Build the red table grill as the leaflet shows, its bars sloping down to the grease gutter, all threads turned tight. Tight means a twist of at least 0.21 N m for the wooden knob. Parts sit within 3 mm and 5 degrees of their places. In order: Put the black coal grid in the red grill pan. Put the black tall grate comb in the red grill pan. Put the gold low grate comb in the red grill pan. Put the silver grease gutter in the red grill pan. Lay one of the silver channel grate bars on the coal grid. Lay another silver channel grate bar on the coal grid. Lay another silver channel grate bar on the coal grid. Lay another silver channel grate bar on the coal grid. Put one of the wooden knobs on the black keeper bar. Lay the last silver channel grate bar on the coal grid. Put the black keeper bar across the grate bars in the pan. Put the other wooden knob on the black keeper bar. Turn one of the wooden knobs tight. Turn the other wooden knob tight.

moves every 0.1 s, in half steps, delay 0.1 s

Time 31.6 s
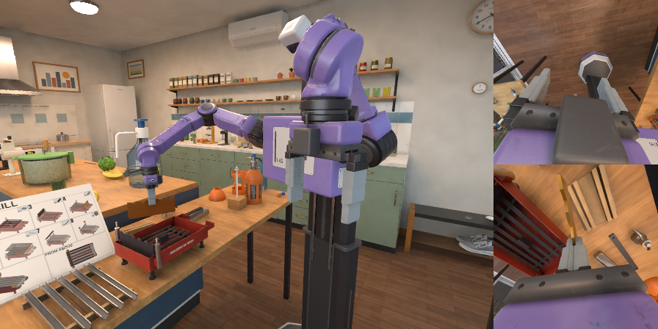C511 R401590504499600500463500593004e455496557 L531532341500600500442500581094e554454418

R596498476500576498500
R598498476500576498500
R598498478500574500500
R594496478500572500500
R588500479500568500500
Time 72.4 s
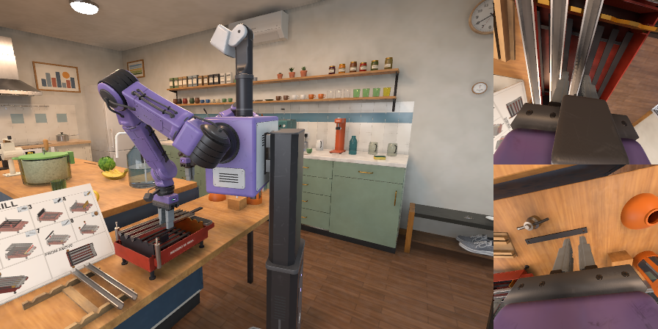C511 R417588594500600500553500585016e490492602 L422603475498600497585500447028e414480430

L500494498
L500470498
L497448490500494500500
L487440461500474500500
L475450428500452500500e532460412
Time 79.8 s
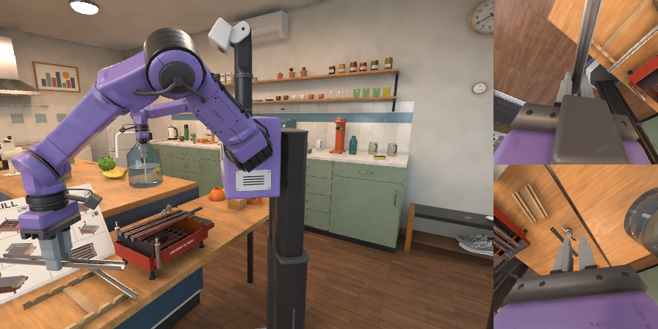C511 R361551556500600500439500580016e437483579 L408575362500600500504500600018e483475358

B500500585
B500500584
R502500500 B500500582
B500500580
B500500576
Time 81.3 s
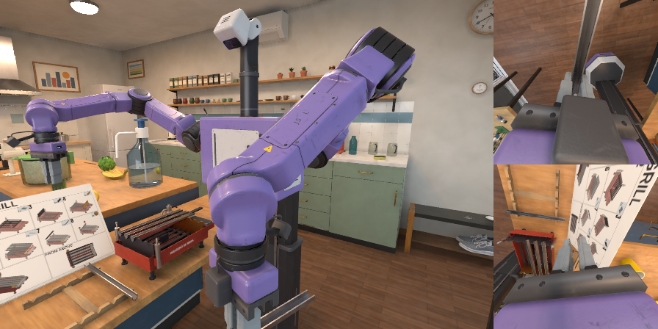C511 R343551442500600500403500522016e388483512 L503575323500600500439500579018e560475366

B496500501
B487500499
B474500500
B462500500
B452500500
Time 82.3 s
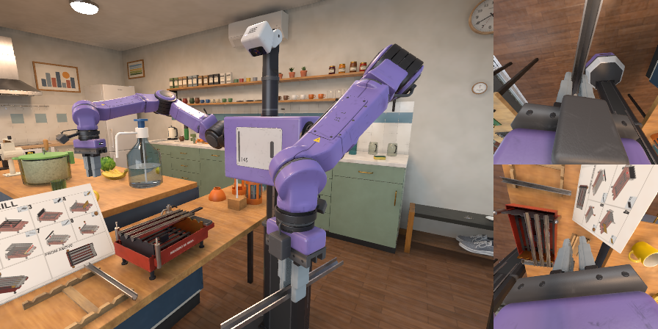C511 R366551473500600500402500522016e414484546 L527575354500600500438500579018e585475400

B440500500
B446500500
B454500500
B465500500
B477500500
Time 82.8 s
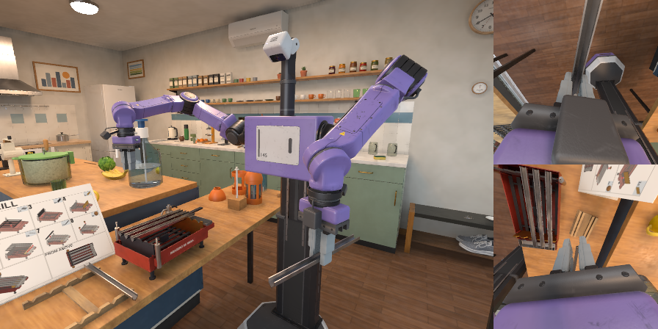C511 R384550497500600499402500522016e430484567 L545575378500600500439500579018e602475421

B489500500
B498500497
B501500490
B501500481
B500500473
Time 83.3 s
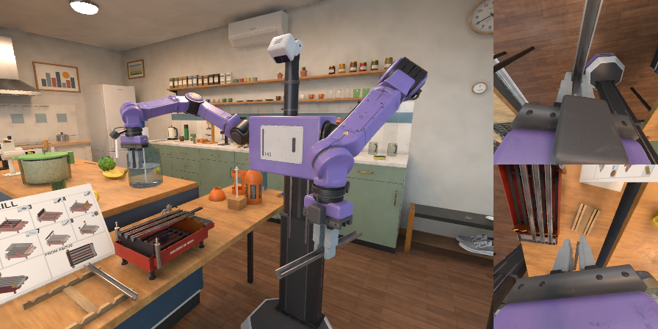C511 R386551502500600500403500524016e432484573 L544576380500600501440499580018e600475422

R501498508 B500500465
R501498508 L498496504 B500500457
B500500450
B500500443
L498500500 B500500437
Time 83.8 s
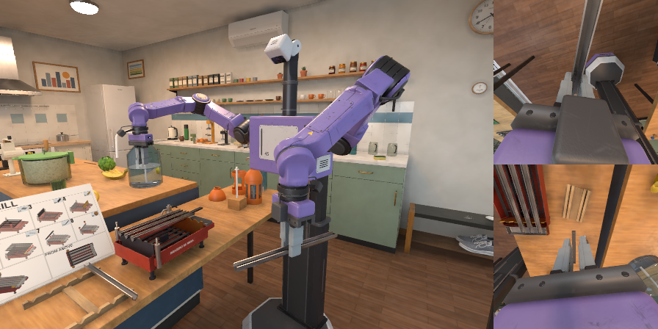C511 R383551528500600500408500538016e441484592 L521575384500600500453500588018e581475416

B500500432
B500500428
R502500504 B500500424
L500498502 B500500420
R500500502 B500500417
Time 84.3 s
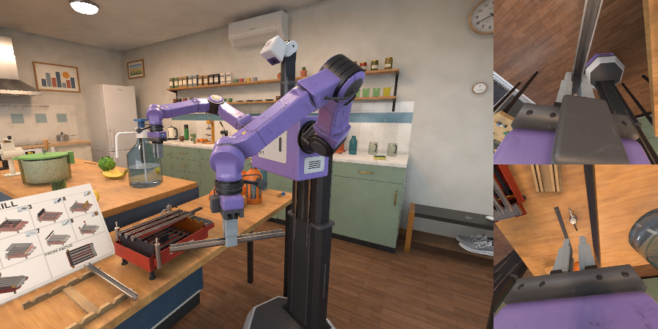C511 R390551578500600500423500563016e461484621 L479576400500600500480500598018e549475413

B500500416
B500500415
B500500415
B500500416
B500500418
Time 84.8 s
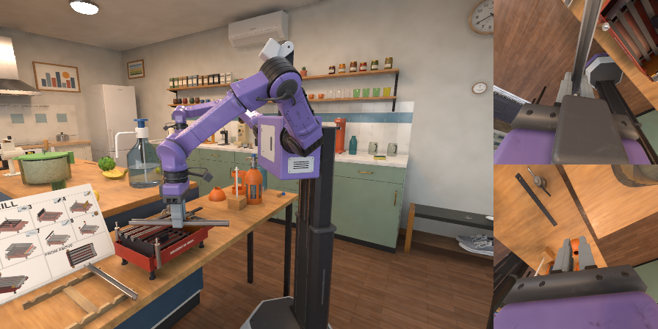C511 R409551622500600499443500582016e493484645 L445575426500600500509500600018e512475420

B500500421
B500500425
B500500429
B500500434
B500500440
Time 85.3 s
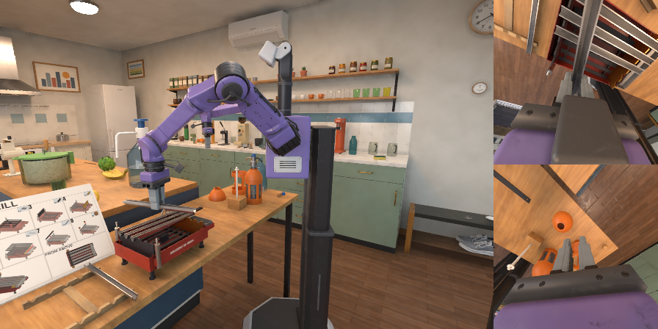C511 R443551662500600499471500596016e526484657 L418575464500600500538500592018e483475435

B500500446
R500498498 B500500453
B500500460
L500500496 B500500468
R500500496 B500500476
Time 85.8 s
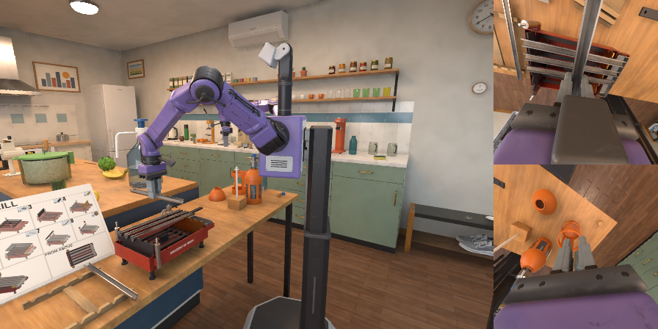C511 R464551677500600499486500599016e547484660 L409575485500600500552500585018e468475448

R498500496 B500500485
L502498496 B500500493
hold
hold
hold
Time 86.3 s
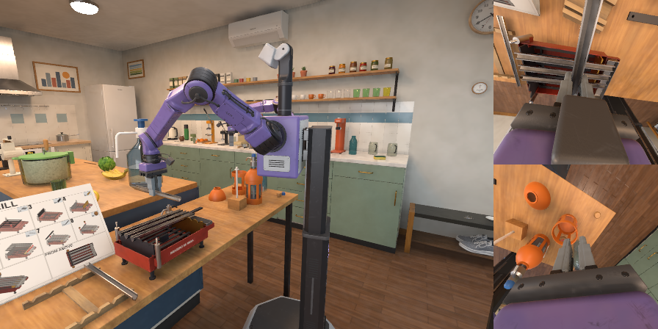C511 R470551680500600500490500599016e550484660 L407575490500600500555500583018e466475450

hold
R503526512500488500538
R505556524500472500500
R507592539500456500500
R508614551500444500500
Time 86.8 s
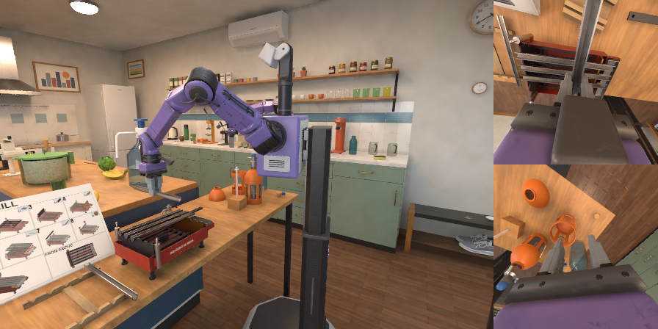C511 R470557682500600500479500598054e549487661 L408575490500600500555500583018e466475450

R511630557500438500500
R511634559500434502500
R511634559500434502500
R511634557500434502500
R511632557502434502500
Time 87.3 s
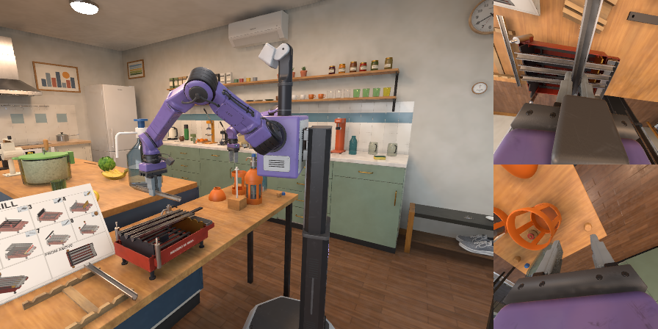C511 R473590697501600499430501572054e542501665 L408575490500600500555500583018e466475450

R509626555502438502500
R508606547502448502500
R506578534500462502500
R502542520500478502500
R501516508
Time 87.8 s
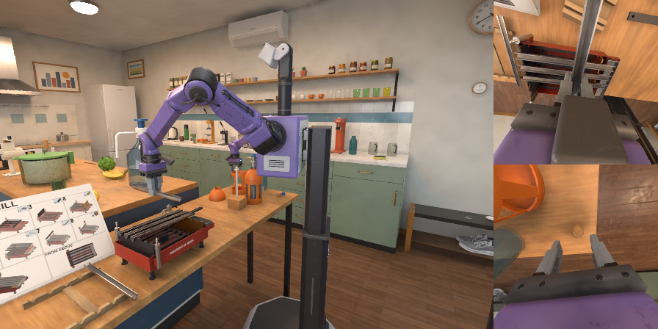C511 R475612706501600500409501542054e533515665 L407575490500600500555500583018e466475450

hold
hold
hold
R498520498500504500500
R496542498500506500500
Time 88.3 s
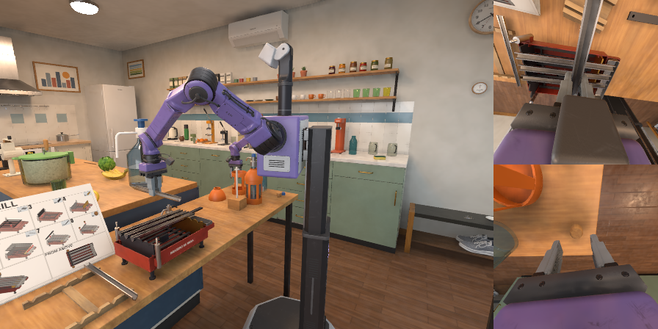C511 R475614707500600500409500541054e533515665 L408575490500600500555500583018e466475450

R496562497500506500500
R496566498500506500500
R498562498
R500550500
R500528500
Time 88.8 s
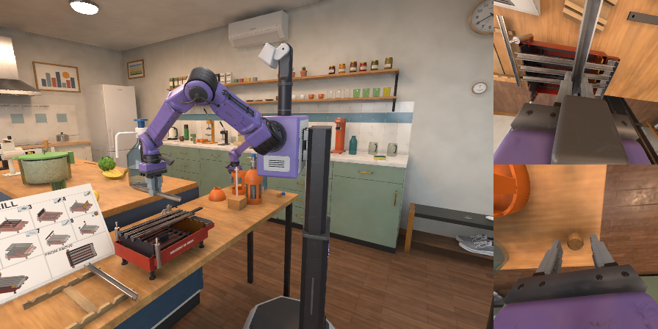C511 R474628706501600500410501544054e527525662 L407575490500600500555500583018e466475450

R500510500
hold
hold
hold
R500500500500500500460
R500500500500500500460
